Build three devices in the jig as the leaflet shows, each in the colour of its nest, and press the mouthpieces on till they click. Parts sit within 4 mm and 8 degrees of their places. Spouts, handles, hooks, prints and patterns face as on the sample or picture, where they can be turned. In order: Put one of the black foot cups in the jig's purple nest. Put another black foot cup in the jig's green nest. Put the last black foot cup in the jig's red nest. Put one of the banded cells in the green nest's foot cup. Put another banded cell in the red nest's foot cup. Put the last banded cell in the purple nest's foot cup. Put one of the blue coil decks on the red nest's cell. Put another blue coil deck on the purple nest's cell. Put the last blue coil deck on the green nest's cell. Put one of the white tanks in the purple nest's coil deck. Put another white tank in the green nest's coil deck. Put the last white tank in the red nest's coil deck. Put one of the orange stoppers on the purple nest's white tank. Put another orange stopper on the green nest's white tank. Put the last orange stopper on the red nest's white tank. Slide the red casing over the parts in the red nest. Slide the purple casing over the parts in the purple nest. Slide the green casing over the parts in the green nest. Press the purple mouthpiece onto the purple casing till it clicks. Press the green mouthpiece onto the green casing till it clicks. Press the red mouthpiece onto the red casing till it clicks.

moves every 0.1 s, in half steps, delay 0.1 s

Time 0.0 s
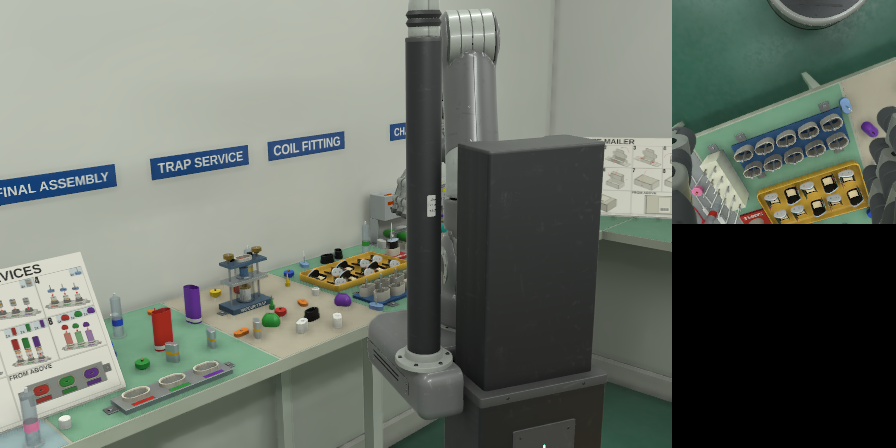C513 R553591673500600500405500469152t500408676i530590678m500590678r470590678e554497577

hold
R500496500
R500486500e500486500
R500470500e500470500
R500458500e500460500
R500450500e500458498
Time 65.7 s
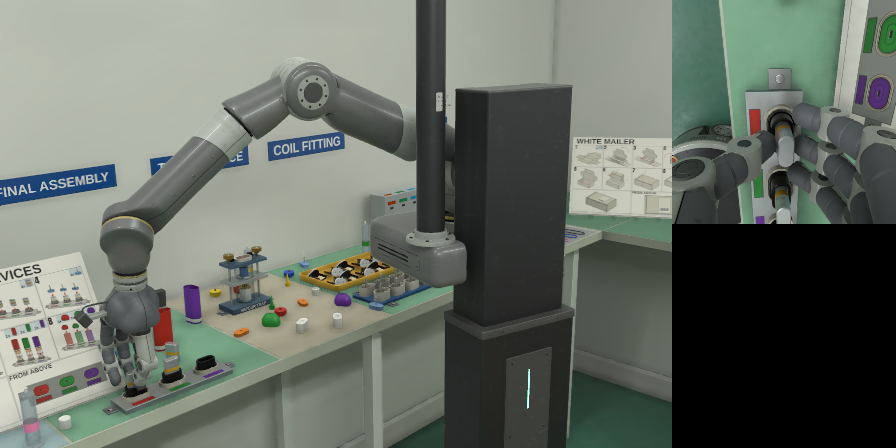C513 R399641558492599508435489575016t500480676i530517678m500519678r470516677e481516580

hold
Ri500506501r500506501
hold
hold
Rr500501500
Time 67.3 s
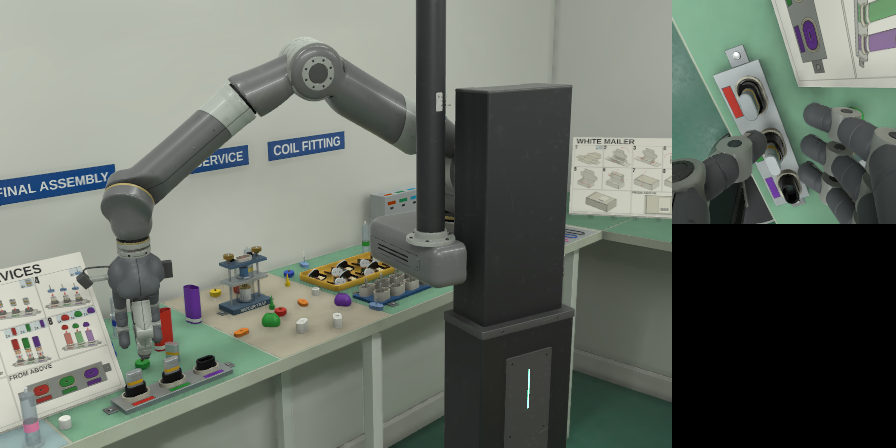C513 R401629570497600506467493594029t500472676i530525678m500525678r470525678e484507585

R507502545498536499500
R507502543498536499500
R507502543498536499500
R508502546496534499500
R508504546496534500500
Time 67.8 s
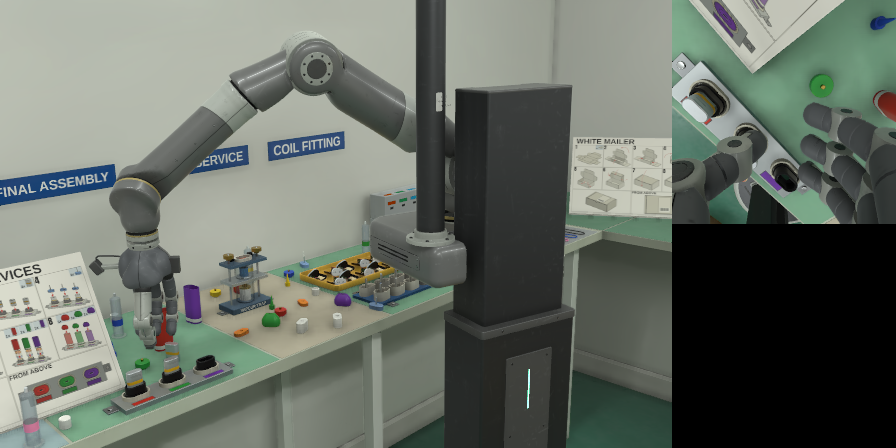C513 R403630583500600505504495600029t500472676i530525678m500525678r470525678e484504589

R506504547497536501500
R509506544498536499500
R507510543498536499500
R507514543497536501500
R507516539497534501500
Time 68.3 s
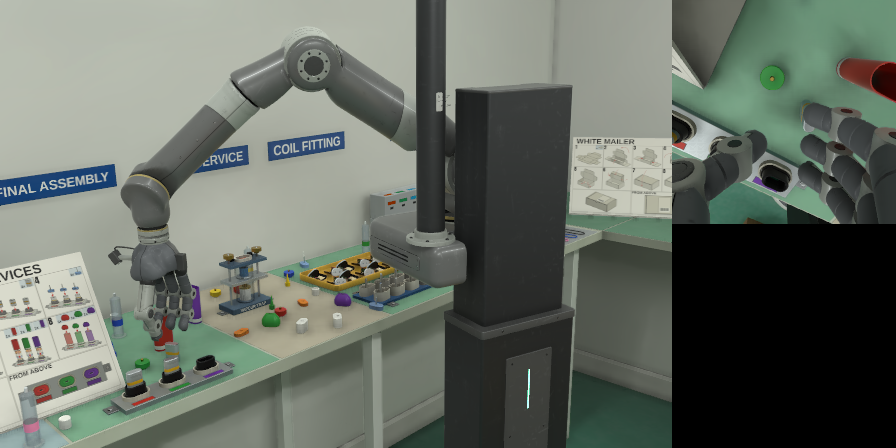C513 R405632595501600502538498593029t500472676i530525678m500525678r470525678e484503593

R506524530497530501500
R503532520499524502500
R503524510500514500500
hold
hold
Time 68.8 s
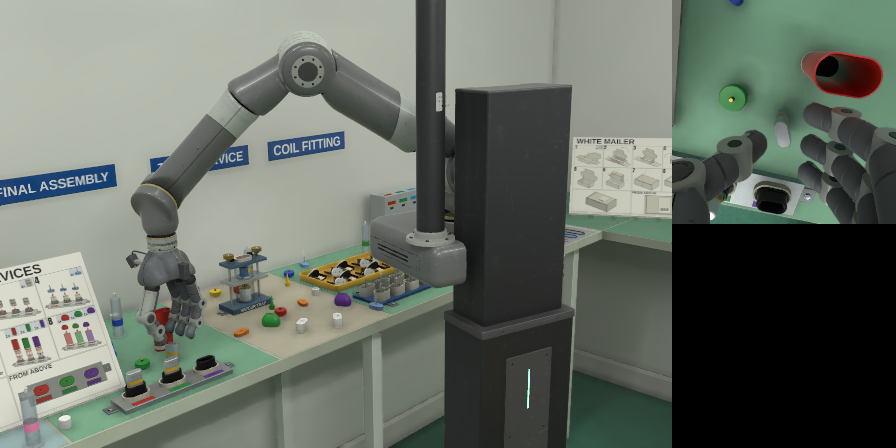C513 R406638601500600500557500582029t500472676i530525678m500525678r470525678e482505594

R502516501500502500500
R500534500500504500500
R500540500
R500530500499502502500
R502516501
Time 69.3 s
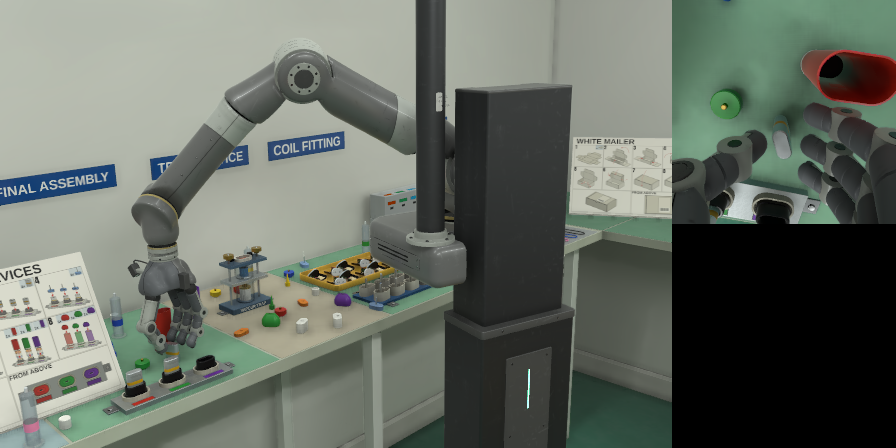C513 R406644601500600500559500581029t500472676i530525678m500525678r470525678e479509593

hold
R500500500
hold
Rt500505500i500495500m500495500r500496500
Rt500506500i500494500m500494500r500495500
Ri500494500r500495500
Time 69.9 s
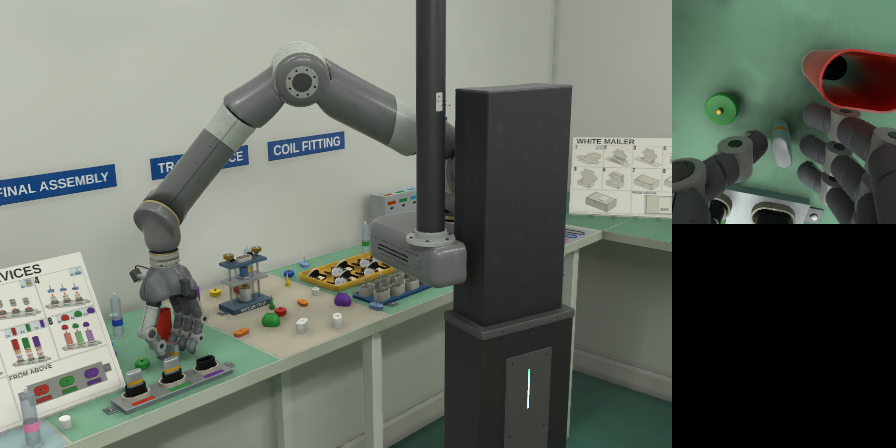C513 R406646601500600500559500581023t500475676i530522679m500522678r470523678e479510594

Rt500506500i500494500m500494500r500495500
Rt500506500i500495500m500495500r500495500
Rt500502500i500499500m500499500r500499500
Rt500505498i500497499m500497499r500497499
Rt500505498i500497499m500496499
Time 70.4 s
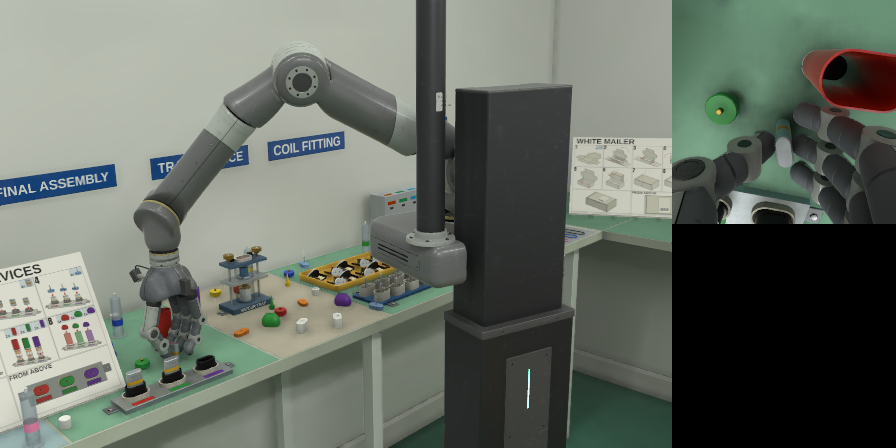C513 R406646601500600500559500581013t500481676i530517678m500518679r470518678e479510594

R500496500t500505498r500497499
R500482500500496500500m500496499
R503468499500492500500i500498499
R508464496503480499500
R512466490503470499500m500495498
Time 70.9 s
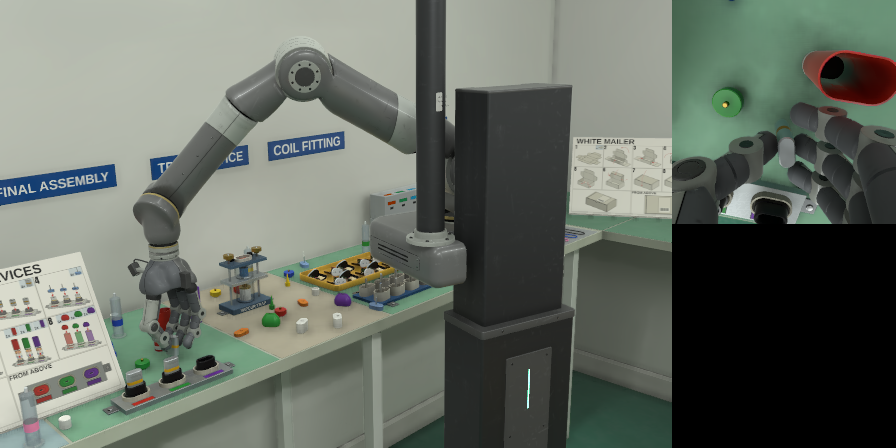C513 R407640601500600500553500585011t500483675i530513677m500517679r470515677e481506594

R518470486501466498500
R520472486501464498500
R523474485503464499500
R524476481503464499500
R527478480503464499500
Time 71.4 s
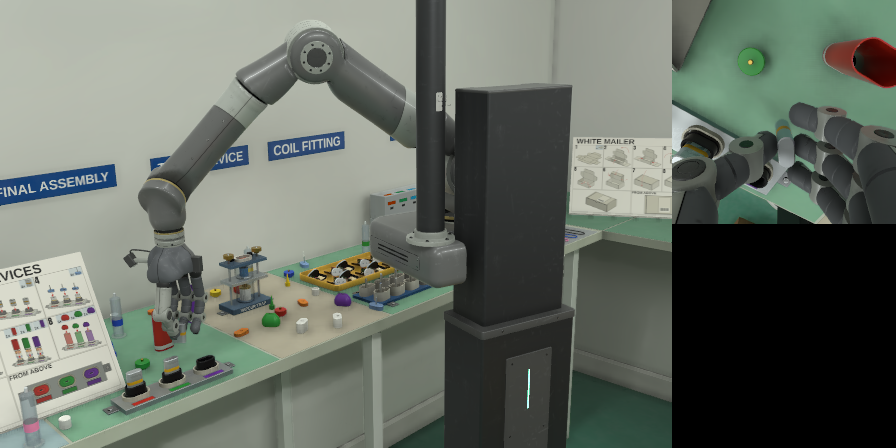C513 R413633596500600502521498598010t500483675i530513677m500517678r470515677e487498595

R527480480503464499500
R527482480501466498500
R527482480501466498500
R527484480502464501500
R529486479502464501500
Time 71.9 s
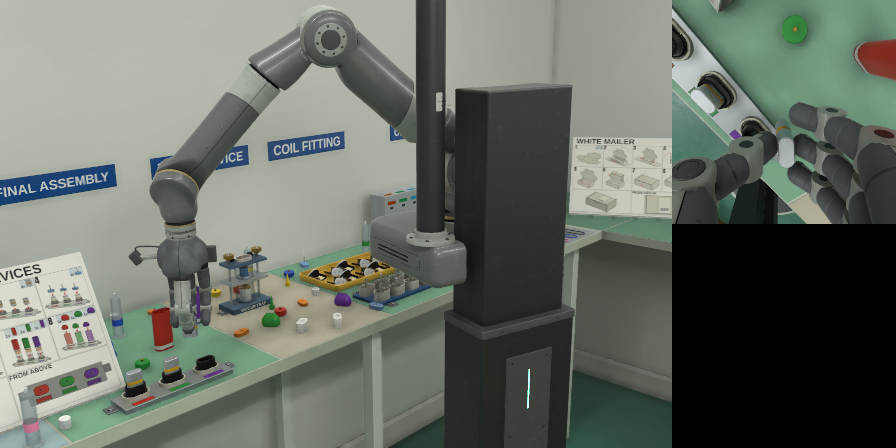C513 R420628591499600504487496599010t500483675i530513677m500517678r470515677e493492595

R530490477503464499500
R527496478503466499500
R526510482500466500500
R521522484500466500500
R514530492502468501500
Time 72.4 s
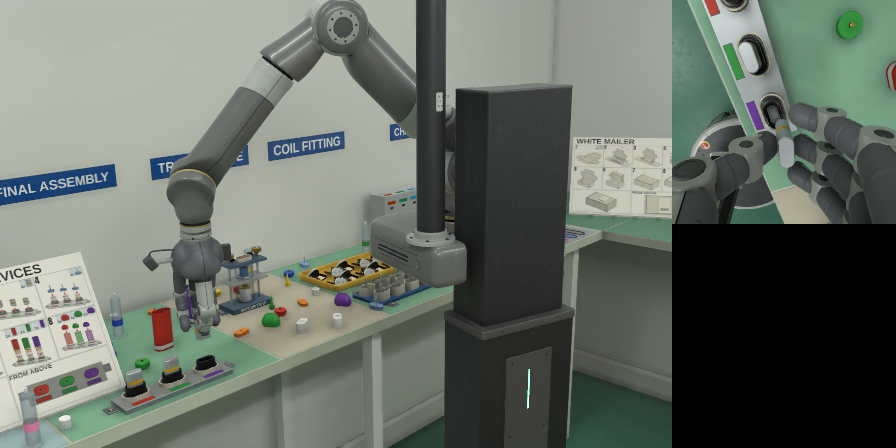C513 R427629586498600505455495589010t500483675i530513677m500517678r470515677e496489595

R508532495502472501500
R503520499500484500500
R500508500
hold
hold
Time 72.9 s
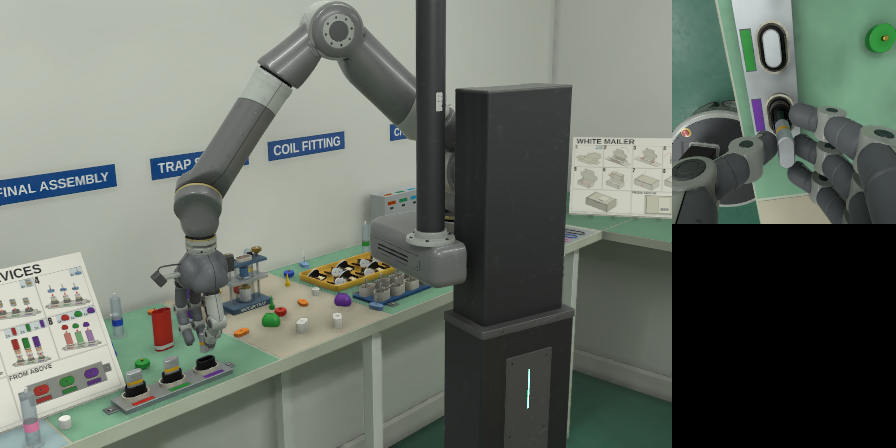C513 R428634585497600505443494582010t500483675i530513677m500517678r470515677e494490595

R498502495503496503500
R495506492504492506500
R496510492502494505500
R499512497501498503500
R502514501
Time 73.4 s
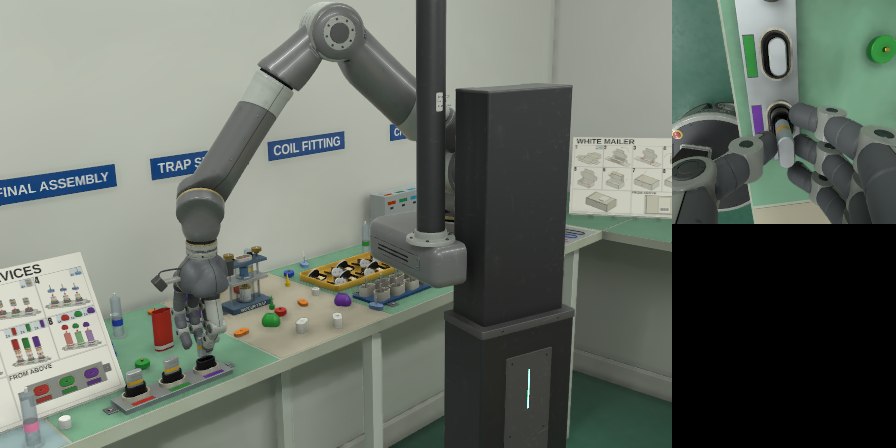C513 R427636584493600507440491580010t500483675i530513677m500517678r470515677e494492593

R500514500
R500512500
R500512500
R502514501
R502514501
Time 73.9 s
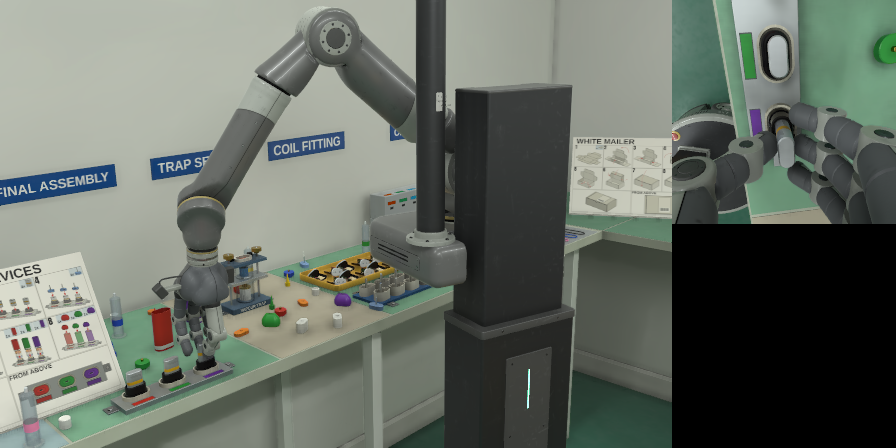C513 R427640584493600507441490580010t500483675i530513677m500517678r470515677e492494592

R500510500
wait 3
Rt500502499
Rt500501500m500499500
Rt500499500i500501500m500501500r500501500
Rt500498500i500503500m500502500r500503500
Rt500496500i500504500m500503500r500504500
Rt500495500i500505500m500504500r500505500
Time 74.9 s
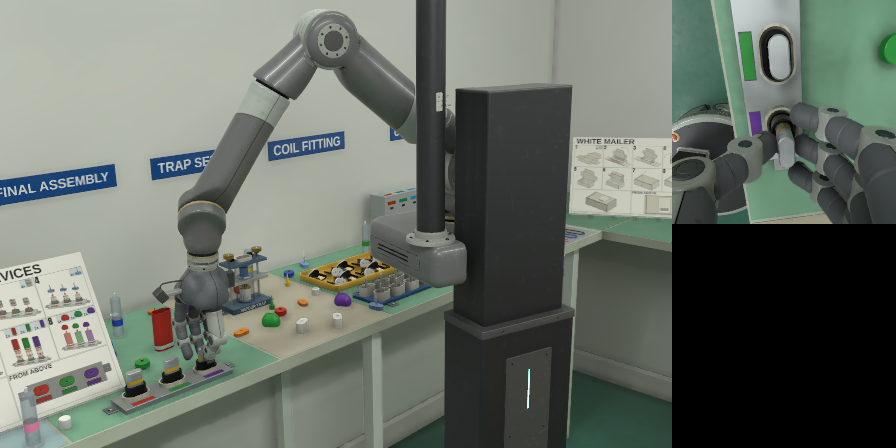C513 R427641584493600507441490580014t500481675i530515677m500519679r470517677e492494592

Ri500505500r500503500
Ri500505501r500503501
Rt500498501
hold
R500496500
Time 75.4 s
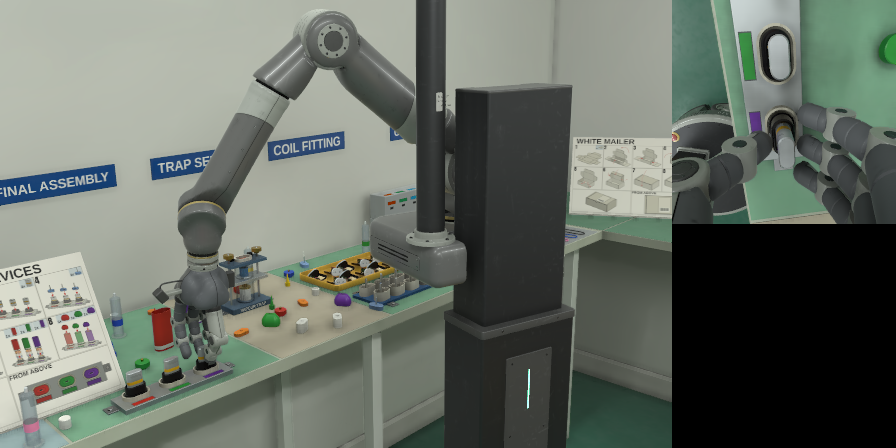C513 R427641584493600507441490580022t500477676i530521678m500522679r470521678e492494592

R500478500t500499500i500501500m500500499r500501500
R502460501500498500500
R502454501500490500500
R502458501500482500500
R500466500500476500500
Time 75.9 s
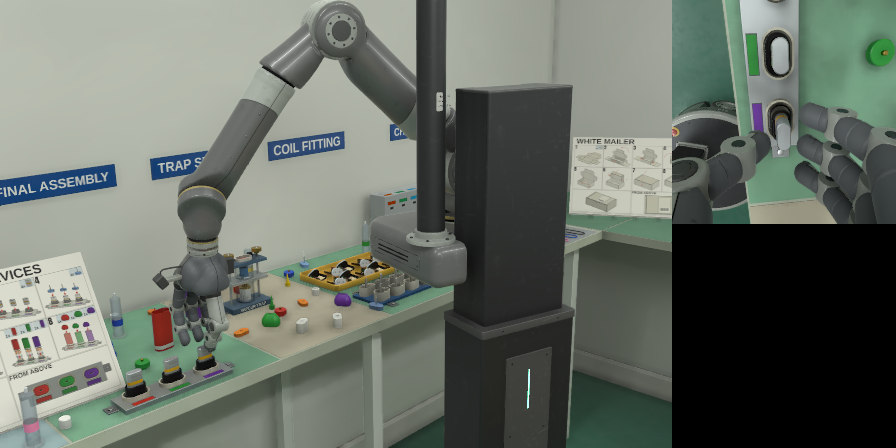C513 R427633584493600507436490577023t500476676i530522678m500522678r470522678e495490593

R500472500500474500500
R500474500501472498500
R500474500501472498500
R500484500500482500500
hold
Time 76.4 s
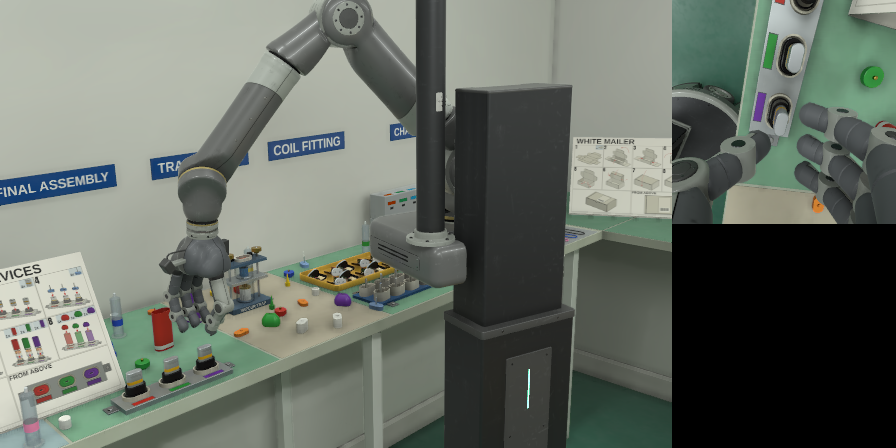C513 R427625584492600505419490558023t500476676i530522678m500522678r470522678e499485599

hold
Ri500501501r500501500
Rt500490504i500516505m500510504r500514504
Rt500468507i500550505m500532506r500547505
Rt500446504i500582491m500554504r500577494
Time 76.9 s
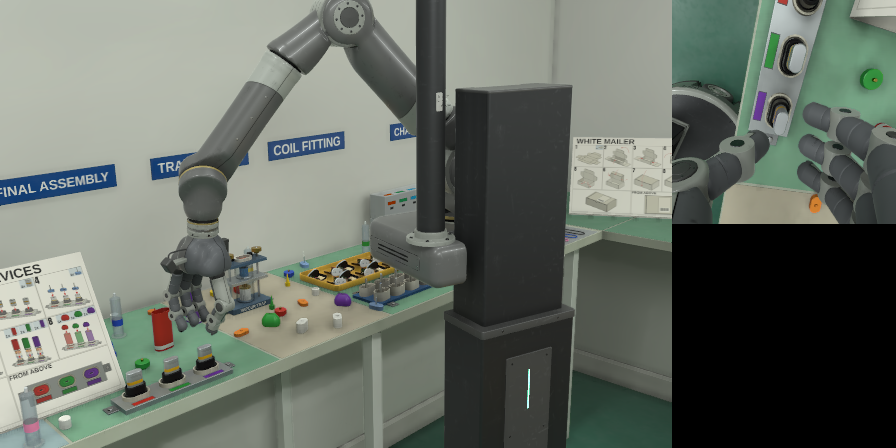C513 R427625584491600505419490558042t500467680i530539683m500533682r470538683e499485599

Rt500445498i500583476m500557497r500583478
Rt500456493m500540494r500559474
Rt500475493
Rt500487495i500511491m500507497r500512490
Rt500495498
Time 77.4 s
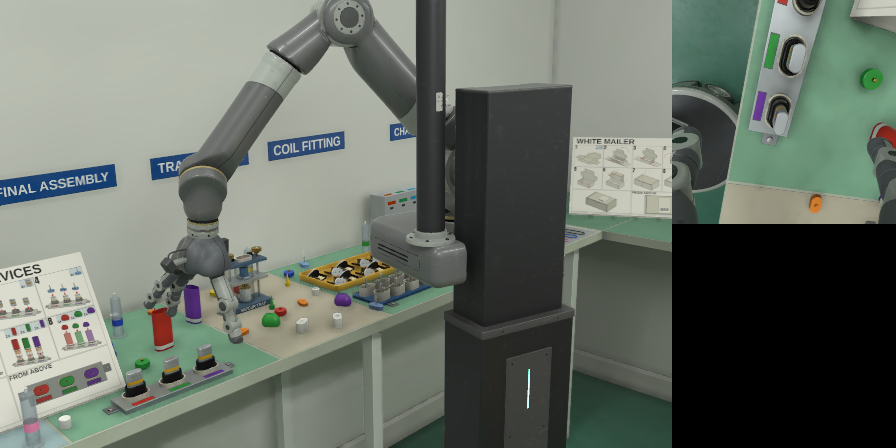C513 R427625584491600505419490558152t500411677i530620660m500589679r470621660e499485599

R499498502t500502499m500497499
R489494507500496500500t500511500m500488500
R478490513500490500500m500488500
R467488520498486499500t500510499m500489499
R459486523497484501500t500508499m500489499
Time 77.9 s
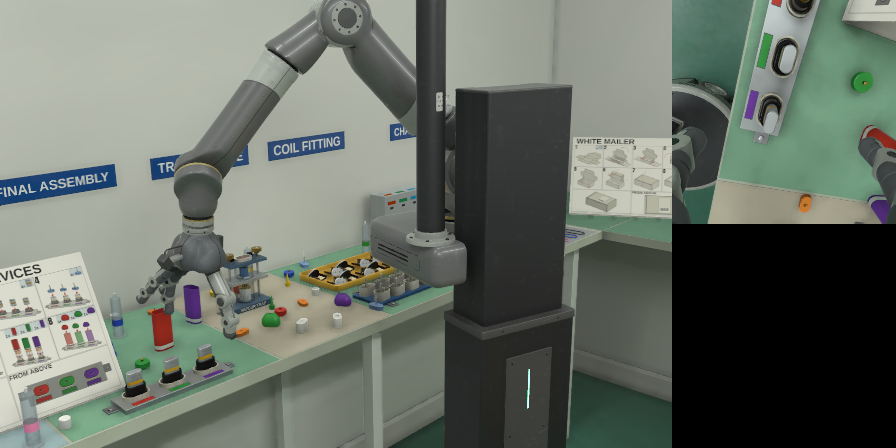C513 R423623586491600504415491553134t500419677i530624657m500577678r470624657e497486602

R453482529497480501500t500507500m500489500
R449480534498478499500t500506500m500487500
R447482538498476499500t500507499m500487500e481514527
R448482540497476501500t500507499m500488500e481514529
R452484544497478501500t500508499m500488500
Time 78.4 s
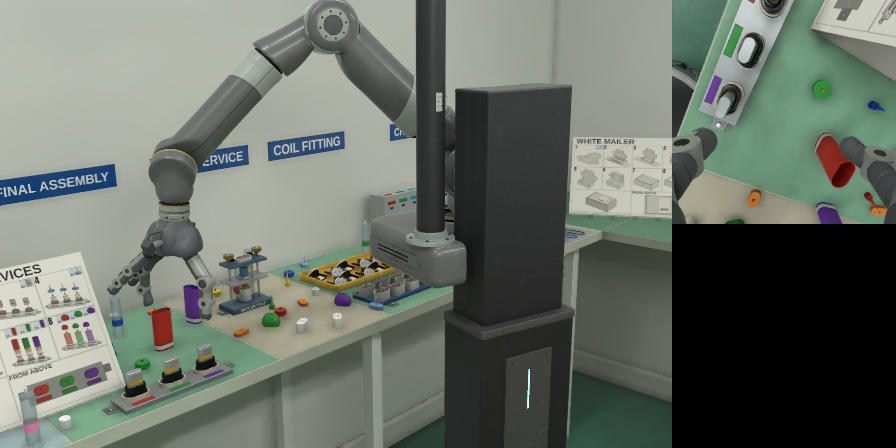C513 R409619595491600500406491533106t500429676i530624657m500558678r470624657e492489610

R452484548497478501500t500509500m500488500
R455486551497476501500t500509500m500488495
R459488553497476501500t500510500m500488489
R464490557498478499500t500510500m500486483
R465492559498478499500t500510500m500489487
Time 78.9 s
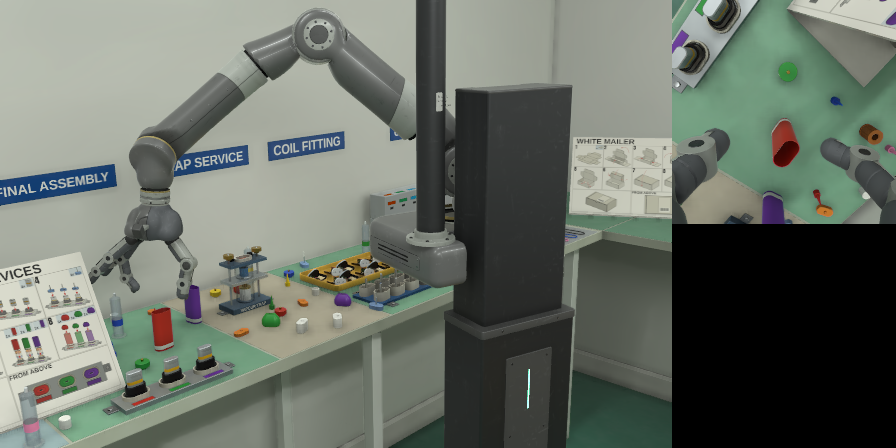C513 R397615610491600496401492512073t500441676i530624657m500538667r470624657e487494621

R469494559497478501500t500510500m500496493
R474496563497478501500t500512494m500498498
R478496564498476499500t500512489
R482498566500476500500t500512485
R485502567498478499500t500511488
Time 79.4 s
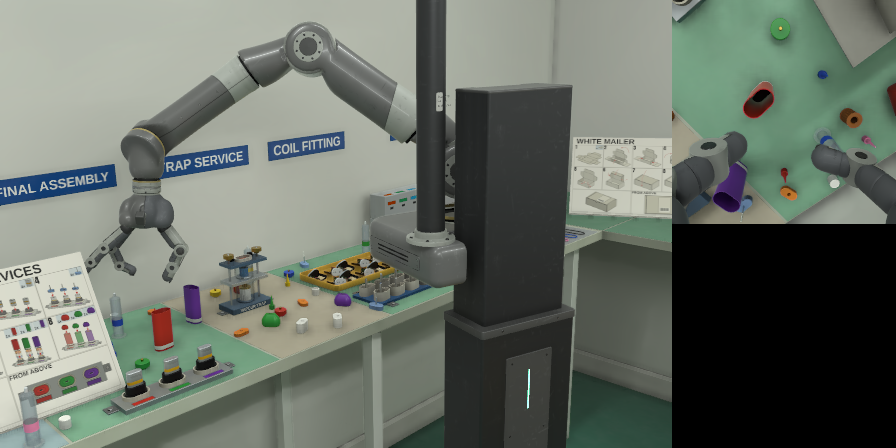C513 R390614627493599493401492489050t500459667i530624657m500533660r470624657e483500633

R488504566498478499500t500510497i500497503m500489496r500497503
R491508569498476499500t500496504i500501500m500499500r500501500
R494510568498476499500t500498499
R498512568498478499500t500499496i500501499r500501499
R503514567498478499500t500503495m500501500
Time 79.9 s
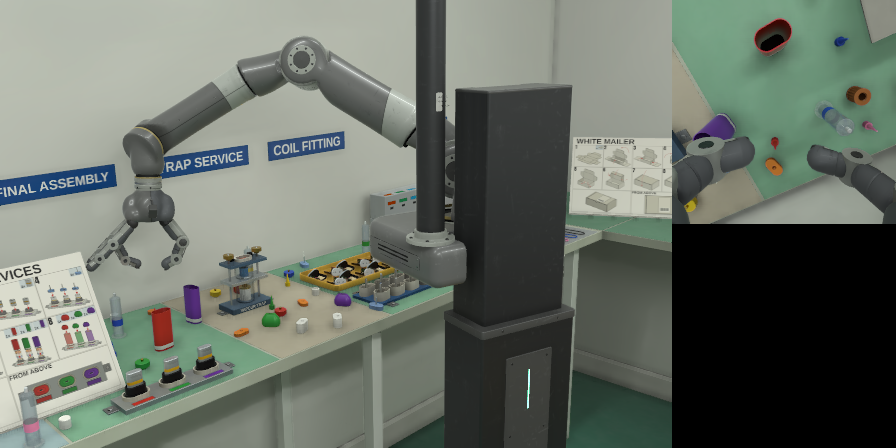C513 R388616646496599489406493468043t500464660i530624658m500531660r470625657e480508644

R508520565498478499500t500507497i500498502m500487494r500496504
R514524561500478500500t500500499i500502498m500501500r500501500
R521526559500476500500t500500499
R525530554498476499500t500499500
R530534552499478497500i500503497
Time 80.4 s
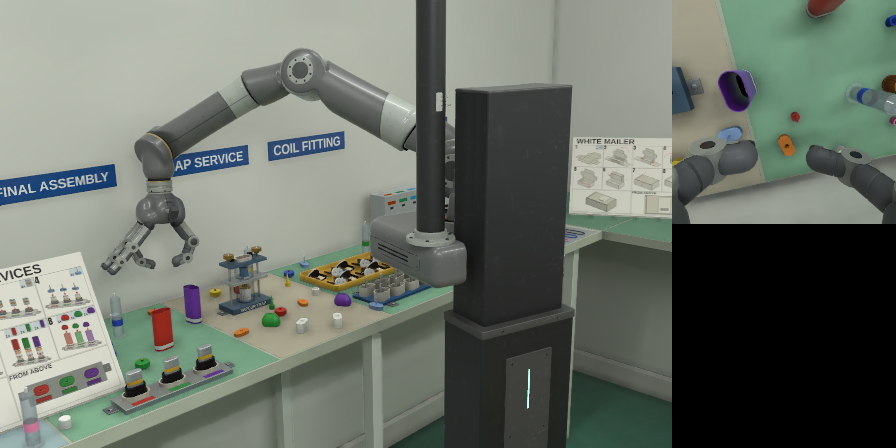C513 R392623662499599487415493447041t500466658i530622659m500530660r470624658e481514654

R531536548499478497500
R532538546499478497500
R530540545501478498500
R526542538500478500500
R521542529498480499500
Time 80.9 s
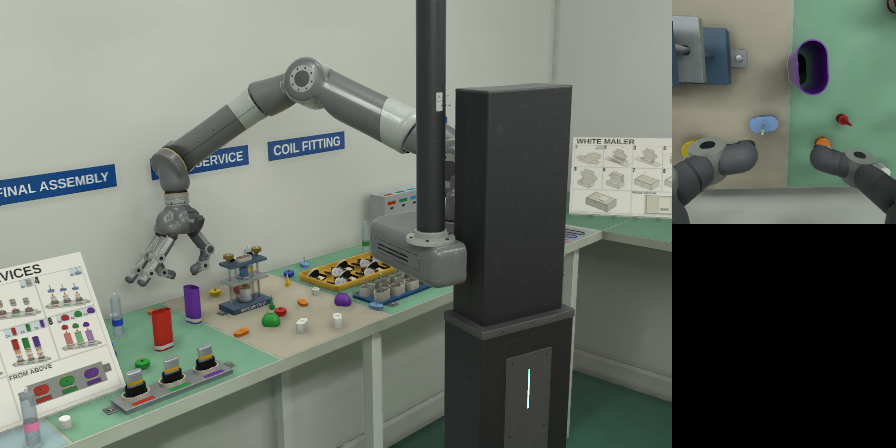C513 R400634674504599487429493430042t500466658i530622659m500531660r470624658e482519663

R512538519501486498500
R504532508501492498500
R500518500
hold
hold
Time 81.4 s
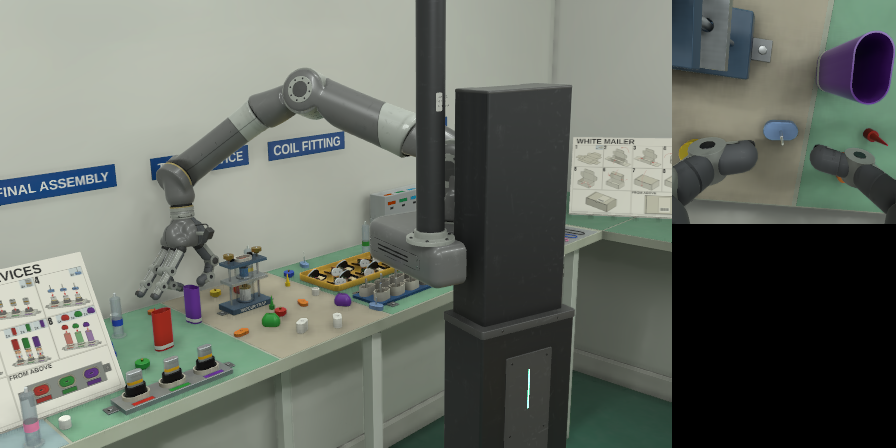C513 R402641677506599487434494425042t500466658i530622659m500531660r470624658e481524665

hold
R501514498500498500500
R501530498
R500544500
R500546500
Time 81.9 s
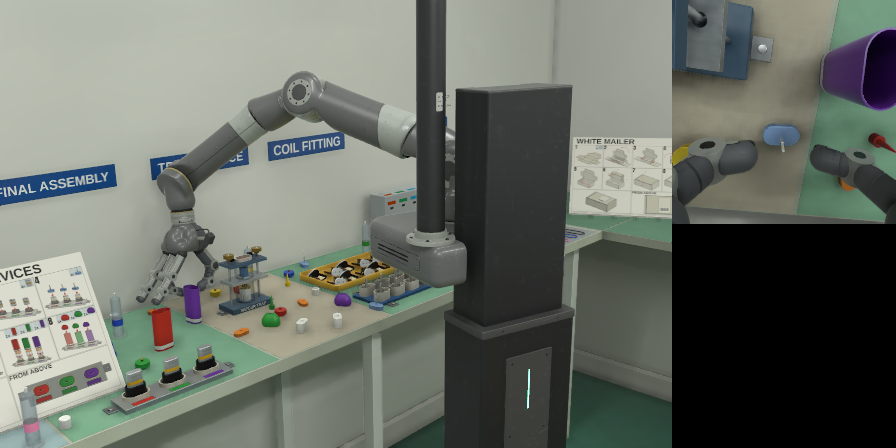C513 R402645677506599487434494425042t500466658i530622659m500531660r470624658e480526665

R500538500
R500528500
R502514501
hold
hold
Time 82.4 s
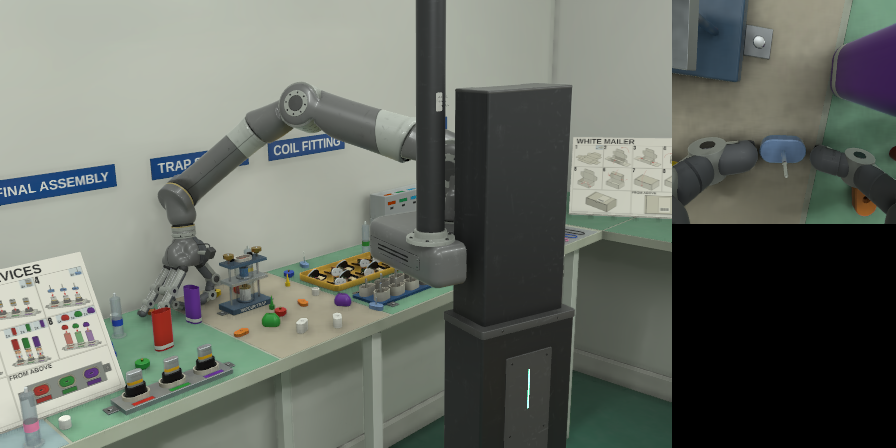C513 R402653677506599487434494425042t500466658i530622659m500531660r470624658e479531666

R500500500
Rt500506500i500502498m500496500
Rm500495500
Rt500506500m500495500
Ri500503497m500495500
Rt500499500m500499500
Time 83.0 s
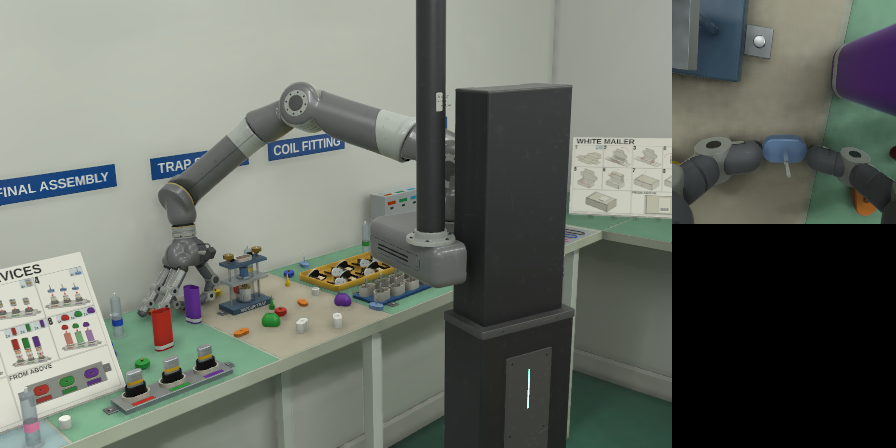C513 R402653677506599487434494425033t500471658i530621660m500527660r470624658e478531666

Rt500500499i500501499m500496498r500499501
R500498500i500499501r500496504
R500482500t500503499i500497502m500495499r500494505
R501458498i500497502m500496499r500494505
R501430496t500504499i500496503m500495499r500494505
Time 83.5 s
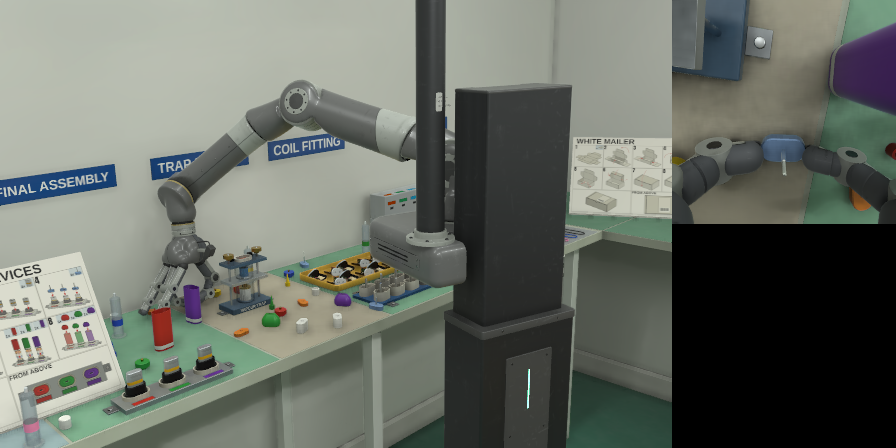C513 R402650677506599487434494425030t500471658i530618663m500525660r470620662e479530665

R503410493500502500500t500505498i500492506m500494498r500492506
R503400486m500493497
R503398475501502498500t500505498i500492505m500492497r500495504
R507402460i500493504r500494504
R508408445501502498500i500494504
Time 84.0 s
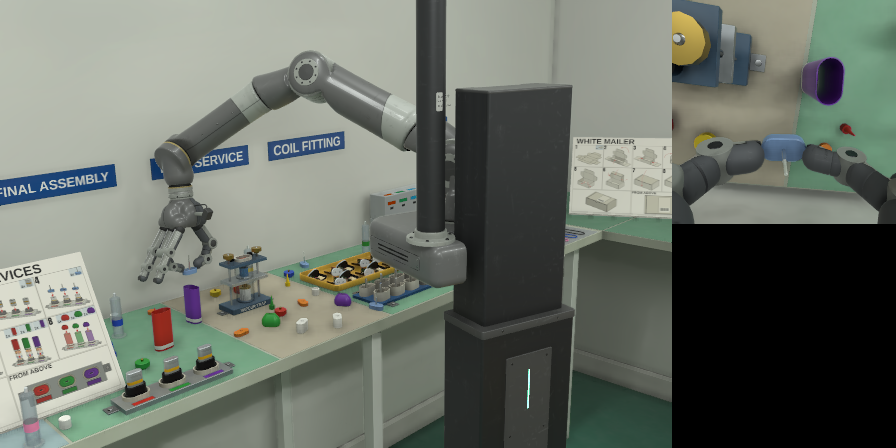C513 R403622671506599488433494426030t500472658i530607670m500525660r470610669e486511660

R512424430i500493504
R513442413i500494503r500497502
R516464401499502497500
R515480397i500497501r500497501
R513492392500502500500i500496502r500499500
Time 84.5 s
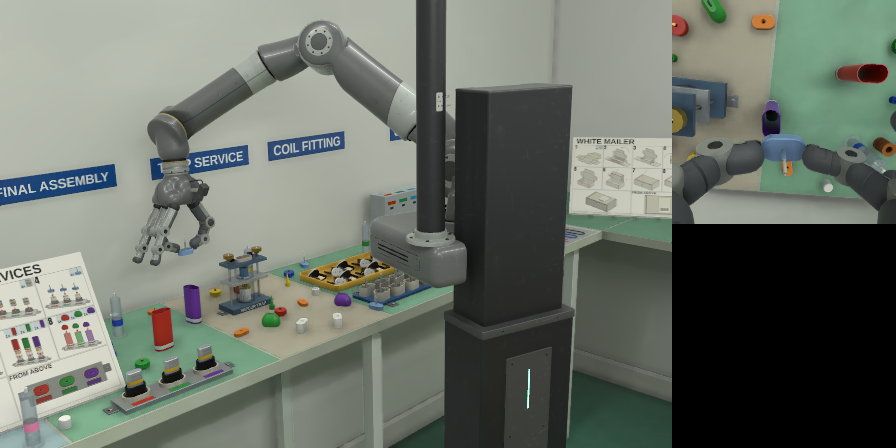C513 R406608647506599488432495427030t500472658i530599674m500525660r470605672e491497649

R510498393i500496502r500499500
R509500392501502498500i500496502r500496502
R504500393
R500500391r500495503
R496500392500502500500
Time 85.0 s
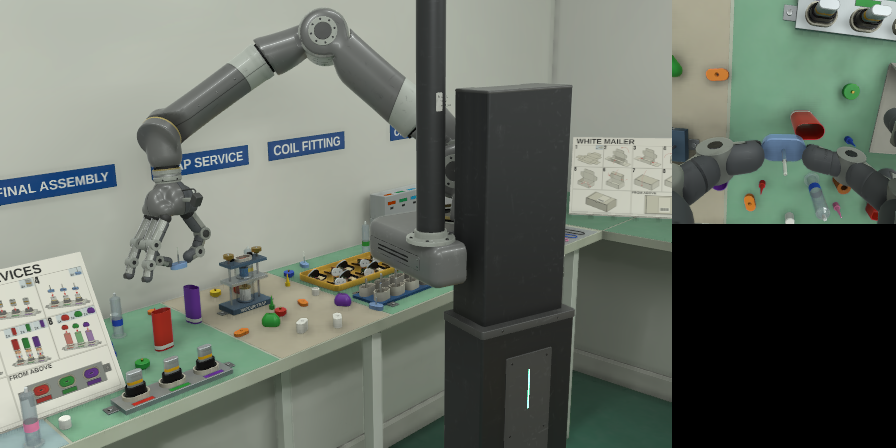C513 R408608617507599489431496428030t500472658i530595677m500525660r470600674e490493637

R491500392
R487500393498502499500
R483500393
R479502396500502500500
R477508395
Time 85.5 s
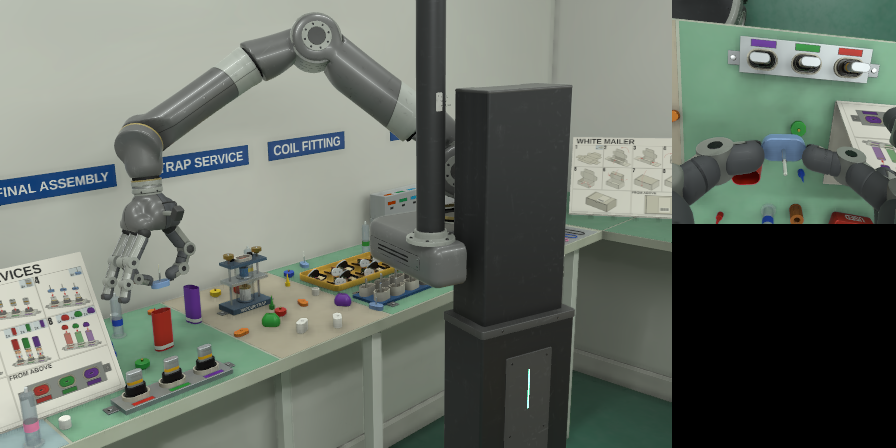C513 R404609588507599489429497429030t500472658i530595677m500525660r470598675e484497623

R477516395500502500500
R476534404
R479552413499502502500
R485572432499502502500
R490582452
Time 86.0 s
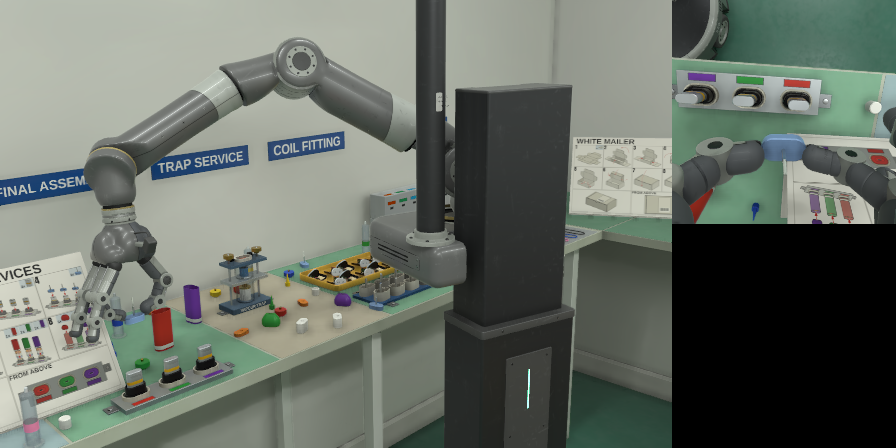C513 R399618564507599489428498431030t500472658i530595677m500525660r470598675e477508611

R495578474499502502500
R496564492
R500536500
hold
hold
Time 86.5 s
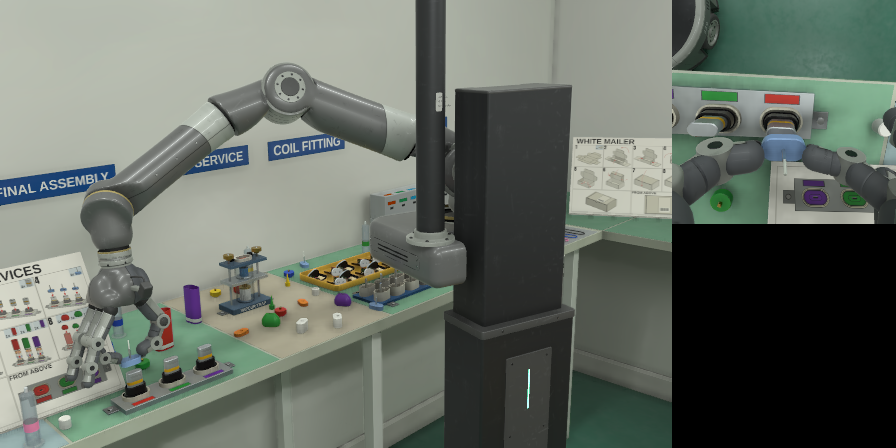C513 R397634559507599489427497431030t500472658i530595677m500525660r470598675e471519606

hold
hold
R504504500500502500500
R508508496
R506510496502502501500
R503512499
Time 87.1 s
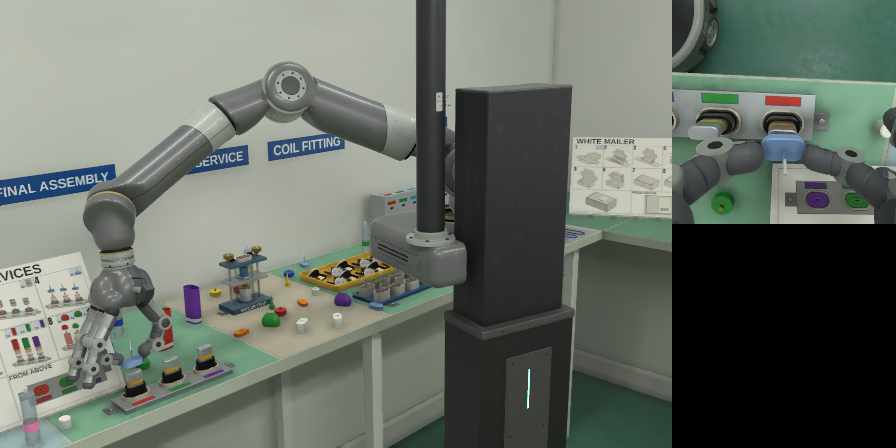C513 R398635559506599489427497432030t500472658i530595677m500525660r470598675e471519606

R500514500
R500514500
R500512500
R500510500
R500506500
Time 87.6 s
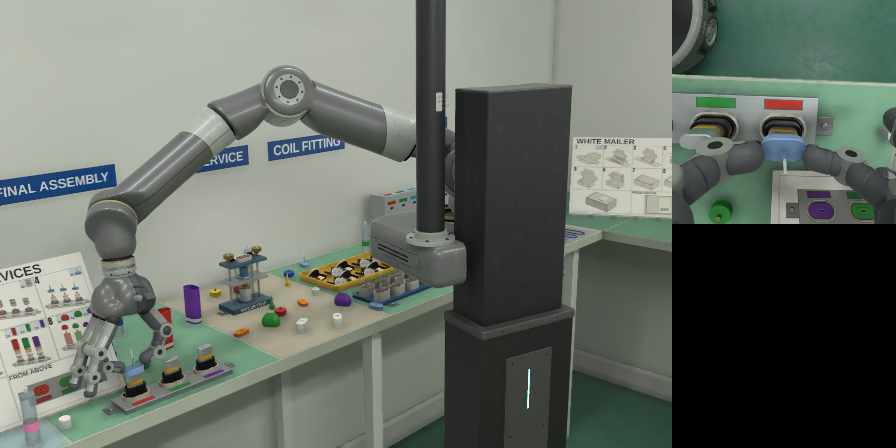C513 R399639558506599490426498433030t500472658i530595677m500525660r470598675e470521605

hold
hold
hold
hold
hold
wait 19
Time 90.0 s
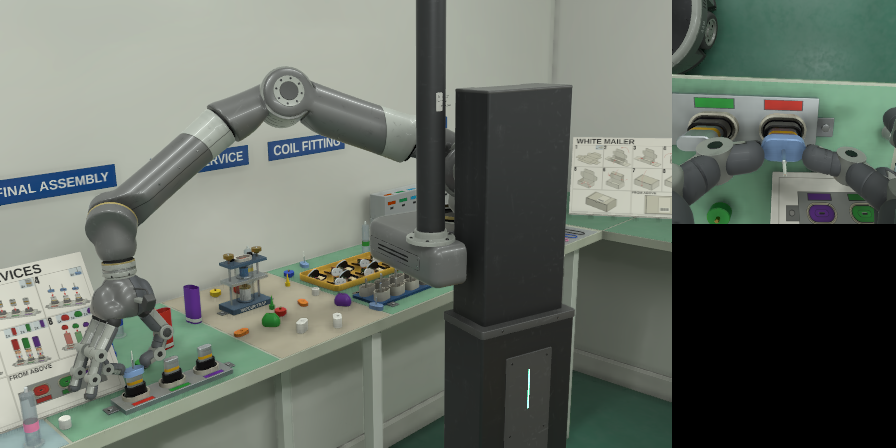C513 R399639558506599490426497433030t500472658i530595677m500525660r470598675e470521605

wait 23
Rm500493498
Rt500503499m500496499
Rt500499500m500501500
Rt500498500m500502500
Rt500496500m500503500
Rt500495500m500504500
Rt500494500i500510495m500506500r500509495
Rt500496500i500517491r500515491
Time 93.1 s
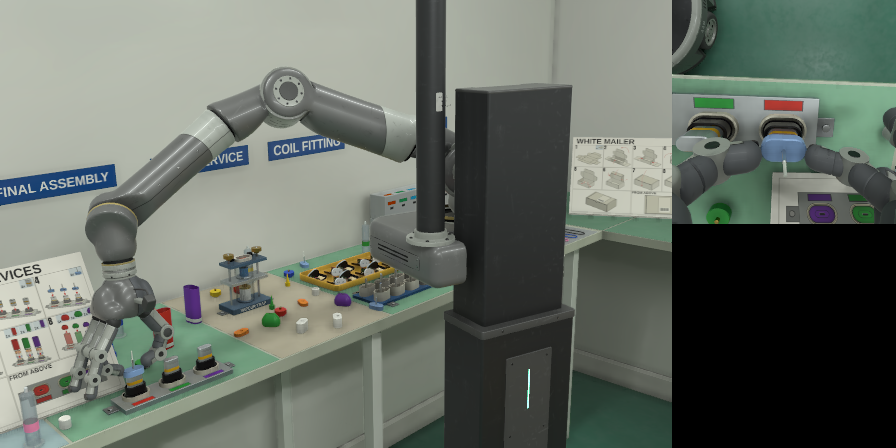C513 R399639558506599490426497433035t500469658i530595677m500528660r470598675e470521605

Ri500521487r500519487
Ri500519487r500516488
Rr500511491
Ri500509493r500508494
Rr500505496
